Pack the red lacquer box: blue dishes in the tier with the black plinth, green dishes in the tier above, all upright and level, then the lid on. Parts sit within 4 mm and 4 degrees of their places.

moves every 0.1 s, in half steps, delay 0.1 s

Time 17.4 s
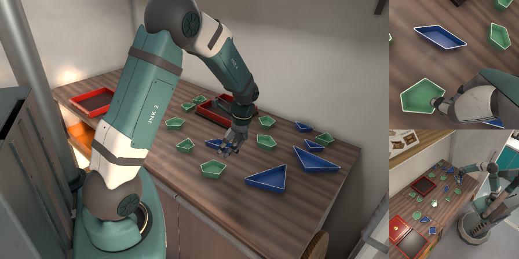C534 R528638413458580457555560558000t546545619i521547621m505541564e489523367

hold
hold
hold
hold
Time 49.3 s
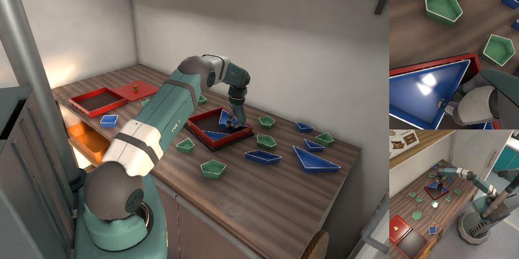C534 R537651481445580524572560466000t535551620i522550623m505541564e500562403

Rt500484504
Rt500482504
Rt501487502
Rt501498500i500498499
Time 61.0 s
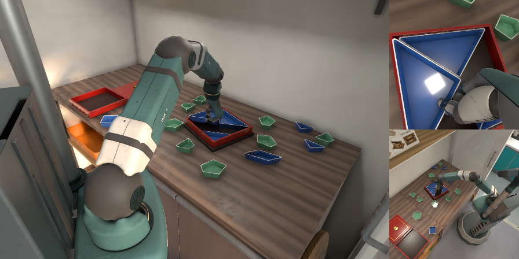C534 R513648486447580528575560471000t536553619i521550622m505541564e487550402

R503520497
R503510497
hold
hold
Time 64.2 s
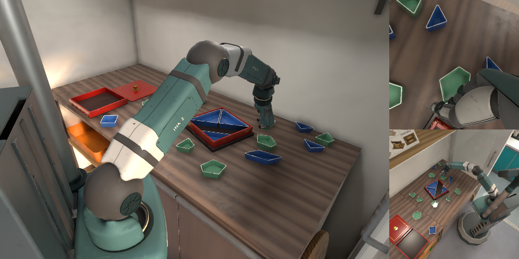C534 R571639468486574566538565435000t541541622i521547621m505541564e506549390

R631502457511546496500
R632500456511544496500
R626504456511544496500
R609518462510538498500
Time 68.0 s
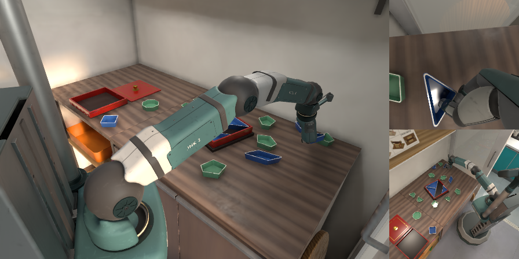C534 R608641451514569571515570430000t534552619i520551622m505541564e524567384

R395492432475420508500
R394496431477418509500
R395498432480418512500
R397498433481416513500
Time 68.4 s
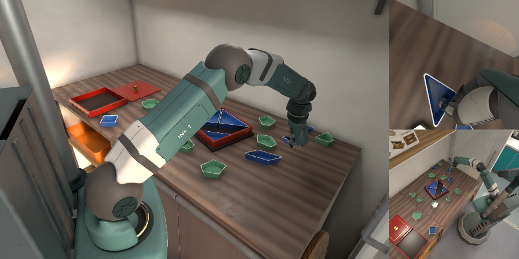C534 R588640438479578559546561435000t534552619i520551622m505541564e516547377

R397498436484416516500
R399498437486414517500
R399498437489414520500
R402500440492414519500
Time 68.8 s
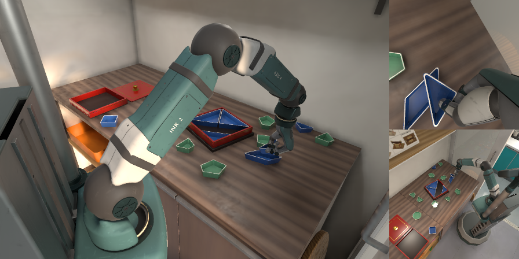C534 R563640422442579521573561469000t534552619i520551622m505541564e509537372

R410506446495422519500
R425514456496434517500
R456528474497460513500
R485534490
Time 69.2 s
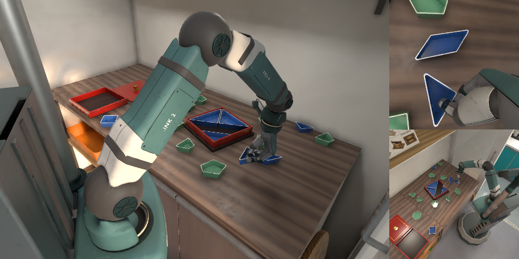C534 R545641410432571485572570505000t534552619i520551622m505541564e504531369

R500526497
R501510498500500500500
hold
hold
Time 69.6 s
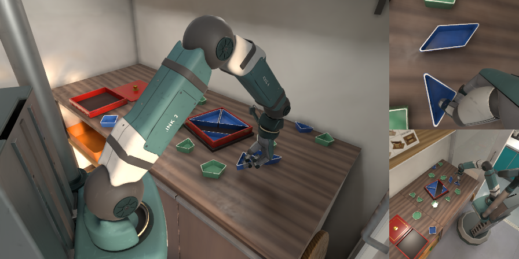C534 R544646409431570483570571506000t534552619i520551622m505541564e505533371

R497524500500498500500
R494544501
R496548499
R498536499
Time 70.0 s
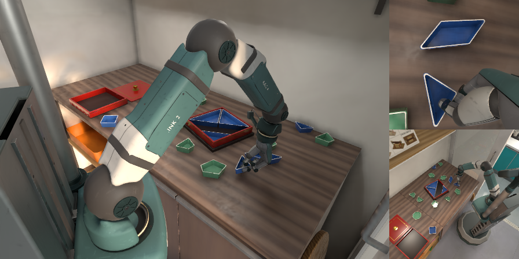C534 R544651410431570482570571507000t534552619i520551622m505541564e507535372

R498520499
hold
hold
hold
Rt505486504i500499500
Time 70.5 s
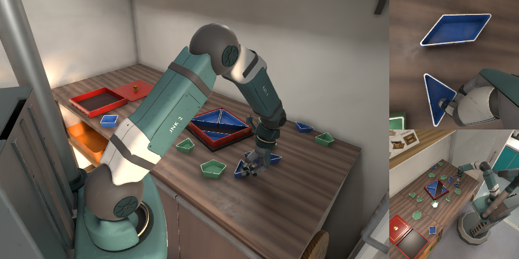C534 R544655409431570482570571507000t534552619i520551622m505541564e508537374

Rt505485505i500499500
Rt505485504i500501500
Rt505491502i500501500
Rt506500499
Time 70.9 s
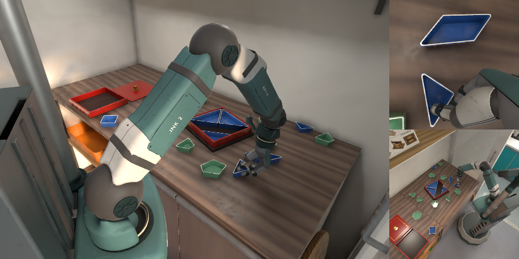C534 R544655409431570483570571507000t539538623i520550622m505541564e508537374

Rt505505497
Rt503508497
Rt501511496
hold
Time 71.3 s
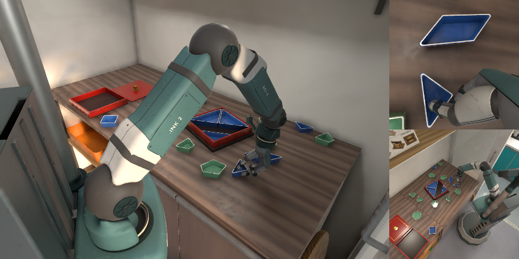C534 R544655409431570483570571507000t545542621i520551622m505541564e508537373

R500500500t498502500
Rt497499501
hold
R500496500t498499501
R501478498
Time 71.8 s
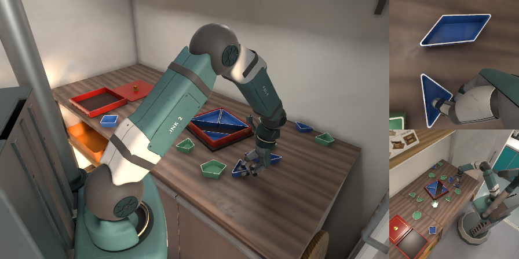C534 R544655409431570483570571507000t542546620i520551622m505541564e508537373

R506456499501500498500
R530444511508496491500t499500500
R558446527514490483500
R587468543520484475500
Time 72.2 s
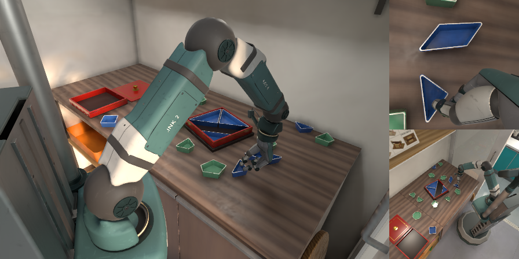C534 R546647410433573484572569510000t541545621i520551622m505541564e506534371

R603490554524480468500
R609502559525478463500
R613502562523478459500
R611502560522478458500
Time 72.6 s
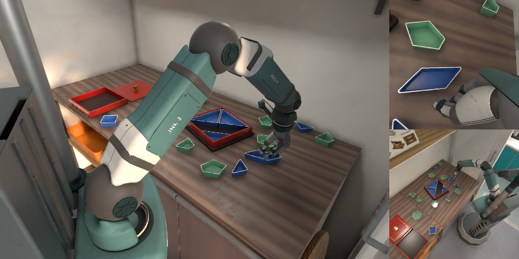C534 R567644421452587488582549529000t541545621i520551622m505541564e509537372

R611504560520478457500
R613504562518478456500
R613504562518480456500
R613504562518482453500
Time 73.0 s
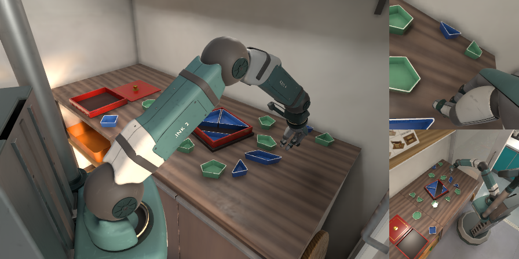C534 R588644432476597494586524546000t541545621i520551622m505541564e515545375

R613504562517482452500
R611504560514482452500
R608506561511484452500
R599506556510486454500
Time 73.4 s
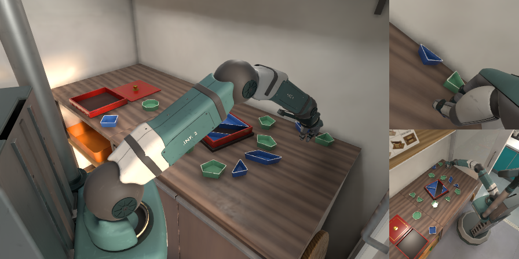C534 R616645447512599505580487559000t541545621i520551622m505541564e523558380

R587504548509488458500
R564504535507492469500
R542504524505496478500
R521502512
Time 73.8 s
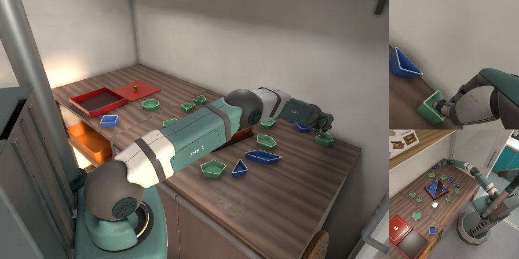C534 R634645457537592512568464564000t541545621i520551622m505541564e528577383

hold
hold
hold
Rt484486504i501511503
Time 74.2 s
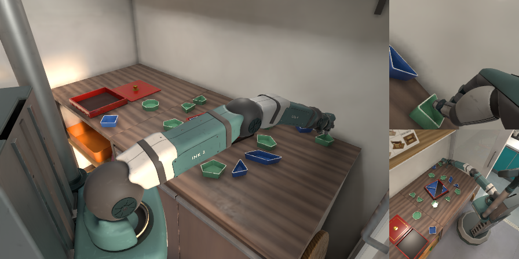C534 R637645459542590513565460564000t541545621i520551622m505541564e529582383

hold
Rt485487503i501510502
Rt492494501
hold
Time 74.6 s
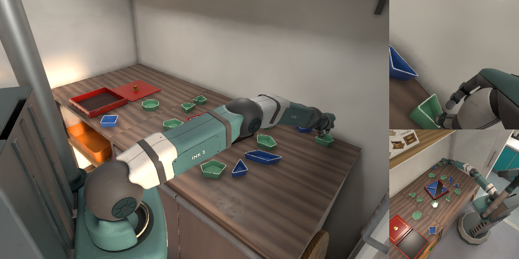C534 R637645459542590513565460564006t524531625i521562625m505541564e529582383

hold
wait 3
R500514500
R502530501
R502538501
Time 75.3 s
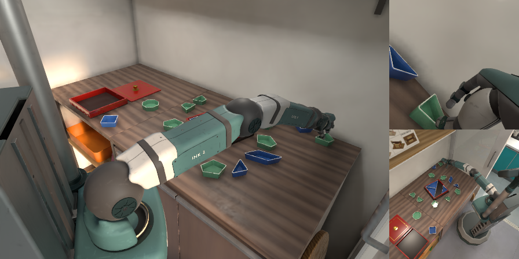C534 R637645459542590513565460564008t521529625i521563625m505541564e529582384

R500536500
R498532499
R498528499
R500516500
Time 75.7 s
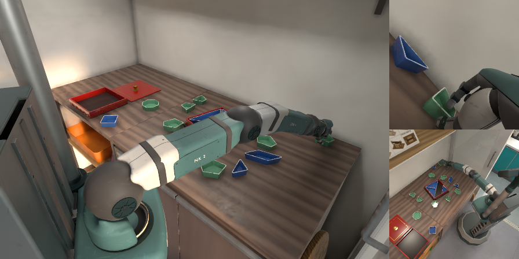C534 R637654459542590513565460564008t521529625i521563625m505541564e530588384

hold
hold
Rt500501500i501495500
Rt501508500i501494499
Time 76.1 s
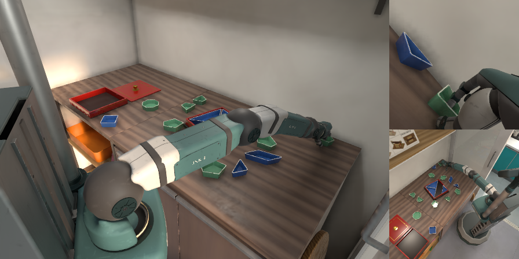C534 R637656459542590513565460564007t521530625i521563625m505541564e530589384

Rt501509499i500493498
Rt500508499i499492497
Rt499504499i499493498
Rt498502500i500494499
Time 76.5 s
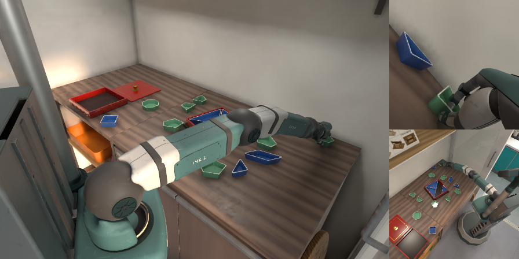C534 R637656459542590513565460564000t521538624i521555623m505541564e530590384

Rt500504499
Rt501504499i500494498
Rt502504499i499492497
Rt503504499i499491496
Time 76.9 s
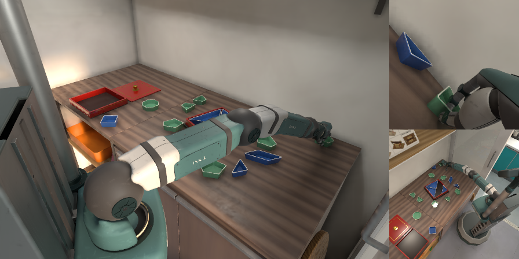C534 R637656459542590513565460564000t521538625i522553624m505541564e530590384

Rt503504499i499491496
Rt504504499i499491496
R500496500
R500476500
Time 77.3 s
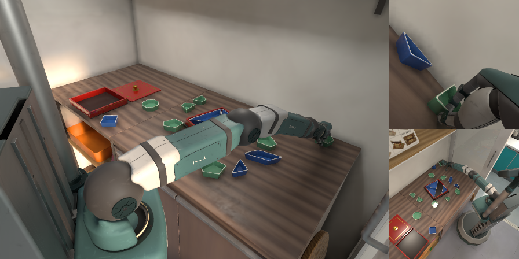C534 R637656459542590513565460564000t523536625i521550623m505541564e530589384

R500448500
R492412501
R476392501500498500500
R433410502500494500500
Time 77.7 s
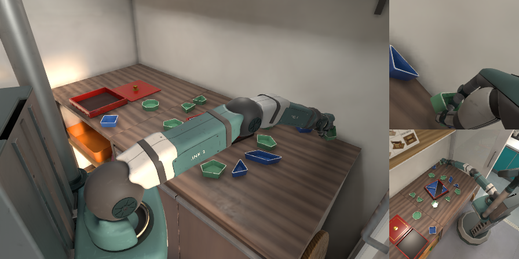C534 R636643459542590514565459564000t525535625i521549622m505541564e529581384

R394448503499490502500
R370480504497488503500
R363496506497486503500
R361502505497486503500
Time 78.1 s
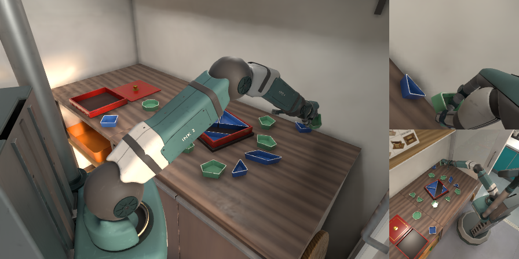C534 R614633460541590516561460569000t525535625i521549622m505541564e519555382

R361502505496486505500
R360500506496484505500
R362502508496482502500
R360502509496482502500
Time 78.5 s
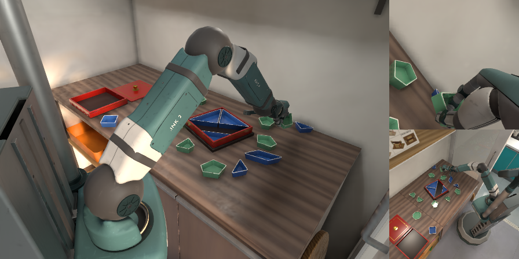C534 R586633461538591519553462575000t525535625i521549622m505541564e506540380

R360502509497482503500
R360500509497482503500
R360500509497480503500
R359502511496478502500
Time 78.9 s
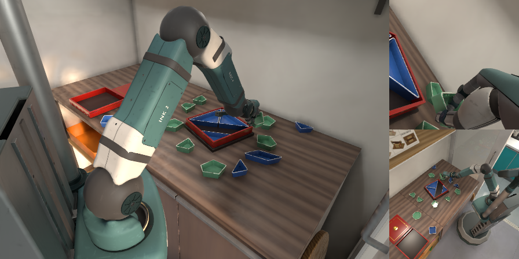C534 R557633462535591522543464583000t525535625i521549622m505541564e494531378

R359502511496476502500
R359502511497476503500
R359500511497476503500
R359500511497474503500
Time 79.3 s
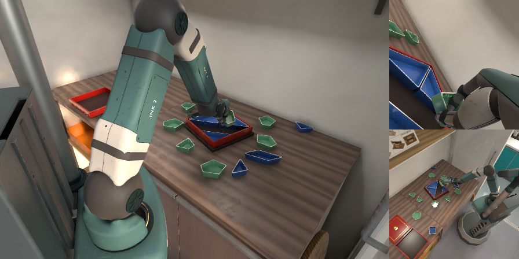C534 R529633463530592526529466589000t525535625i521549622m505541564e483525376

R358500512496472502500
R356502511496472502500
R356500511496470502500
R356500511497470500500
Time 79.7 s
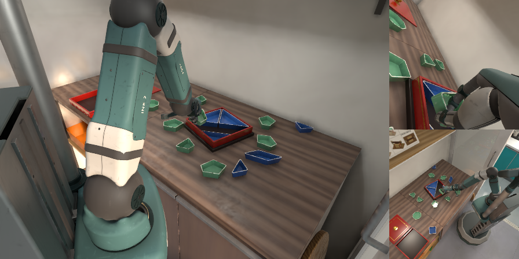C534 R500633465525593528511468594000t525535625i521549622m505541564e473521374

R355502513499470502500
R355500513497470503500
R359504511496470502500
R384530508497474500500
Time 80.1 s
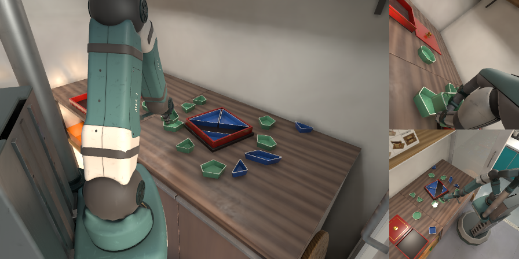C534 R472633467518593531491470595000t525535625i521549622m505541564e464519373

R417556507499482502500
R455560504
R480548502500496500500
R493526499
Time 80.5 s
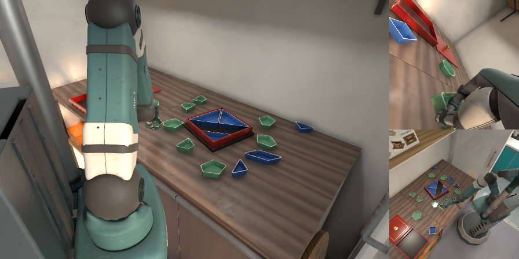C534 R458643468514594532482471594000t525535625i521549622m505541564e460523380

hold
R497500500
hold
hold
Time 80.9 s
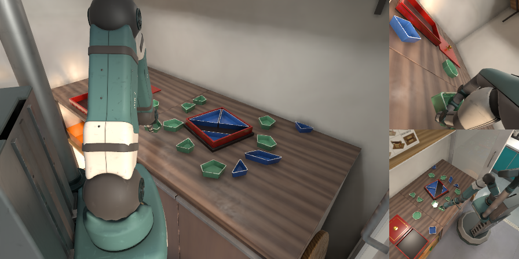C534 R458645468515594532481471594000t525535625i521549622m505541564e459525383

R500500500
R500502500501496496500
R499506502500490487500
R497510503501482477500
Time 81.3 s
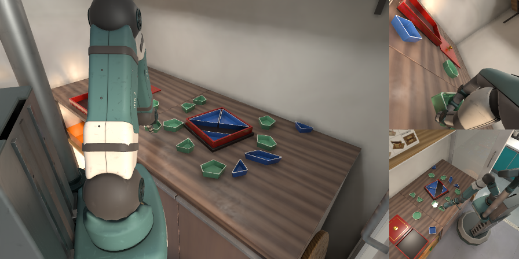C534 R458645468516593533478471593000t525535625i521549622m505541564e459525384

R496514505500478472500
R496516505500476469500
R496516505500474469500
R497518503499476470500
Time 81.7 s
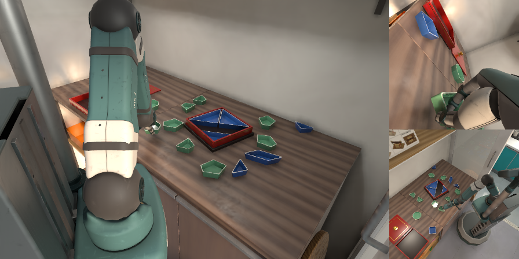C534 R458648469529588536458478588000t525535625i521549622m505541564e459527386

R496520502500480474500
R496522502501486483500
R497522500499492492500
R500516500500498497500
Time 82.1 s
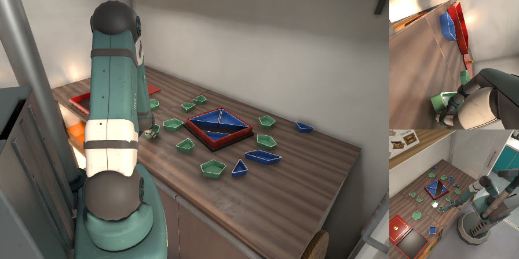C534 R457652470538583541444486582000t525535625i521549622m505541564e458530390

R501508498
hold
hold
hold
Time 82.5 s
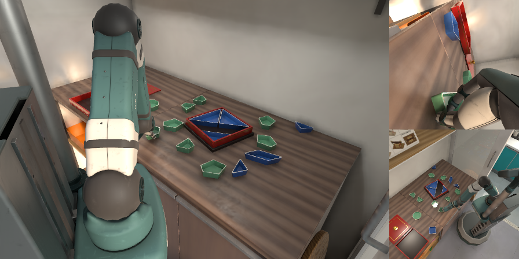C534 R458654470539583541444486582000t525535625i521549622m505541564e458531392

Rt497495499i500508503
Rt496497498i500509503
Rt496498498i500510503
R500500500t497493500i500507502
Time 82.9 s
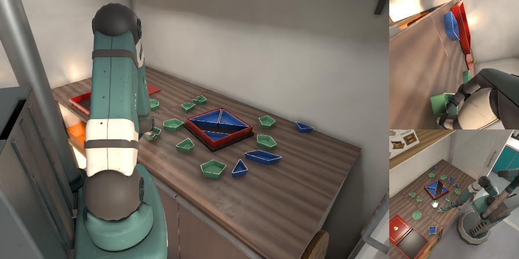C534 R458654470539583541444486582000t523533624i521555624m505541564e458531392

Rt499495501i500502500
Rt499497501i500499500
Rt500501500
Rt500501500
Rt500501500
hold
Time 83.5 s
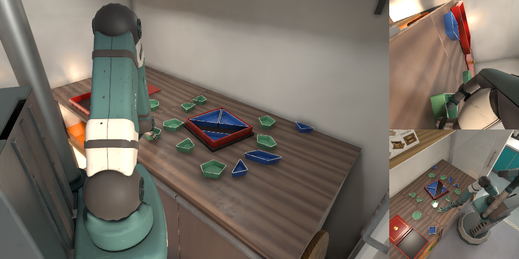C534 R458654470539583541444486582006t521529624i521559626m505541564e458531392

hold
R500476500
R504450501
R523426501500508503500
R549422504501518508500
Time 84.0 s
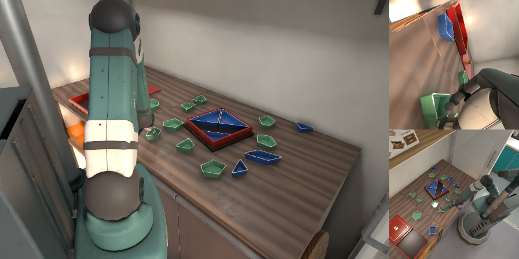C534 R458647470539583541444486582006t521529624i521559626m505541564e458528388

R586446509503530515500
R616480510506540521500
R633500511507546524500
R637504509508546522500
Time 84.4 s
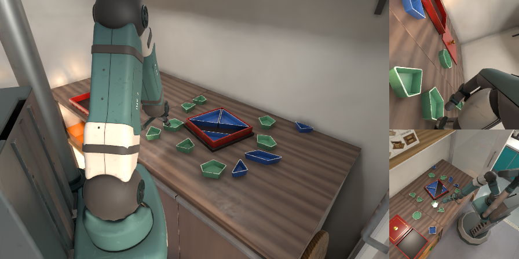C534 R473638471537586535463479590006t521529624i521559626m505541564e463523380

R639502508511544522500
R637504509512542520500
R637504509512542520500
R639504508512540520500
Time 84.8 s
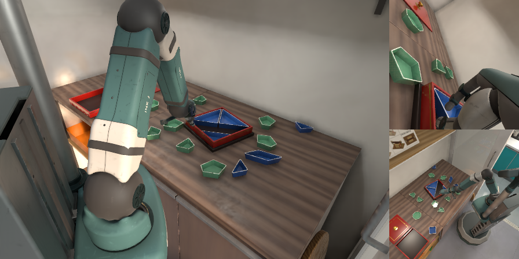C534 R503639474532590529501469595006t521529624i521559626m505541564e473526383

R639502508515540520500
R636502508515538520500
R636504508516538518500
R636504508519536518500
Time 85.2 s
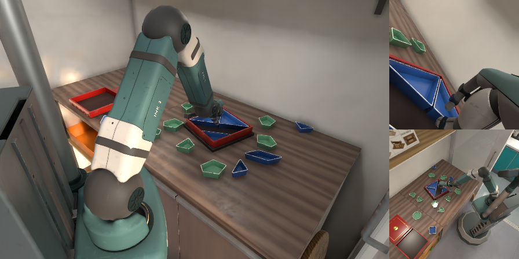C534 R530640476526592530532463587006t521529624i521559626m505541564e484531386

R636504508519534518500
R633504508519532518500
R634504510520532517500
R634506510520530517500
